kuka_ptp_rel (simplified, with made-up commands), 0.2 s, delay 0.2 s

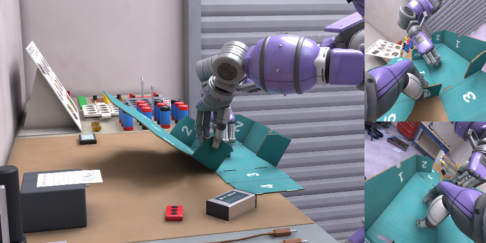R joints 101 36 -65 93 91 -70 -40, 536 -43 838, 7 0 -100, 3 100 0, 45, tips 17 17 125, 22 77 125, 4 77 125, -12 78 122. L joints 126 37 -91 75 119 -64 -57, 601 100 893, 8 0 -100, -6 100 0, 0, tips 14 -36 124, 21 -48 125, 4 -50 124, -13 -51 121. Torso joints 310. Base. Camera 945 1240 1197, -22 -95 -21, -97 23 -1

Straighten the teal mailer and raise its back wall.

R: PTP_REL {A1 0.02, A2 -0.05, A3 -0.01, A4 -0.06, A5 0.00, A6 -0.02, A7 0.00}
R: GRIP(43.7)
R: SET_thumb({thumb_x -1.3, thumb_y -0.3, thumb_z -0.1})
L: PTP_REL {A1 -0.68, A2 3.42, A3 -0.71, A4 7.27, A5 -3.53, A6 3.83, A7 2.90}
L: SET_thumb({thumb_x 1.2, thumb_y -0.9, thumb_z -1.0})
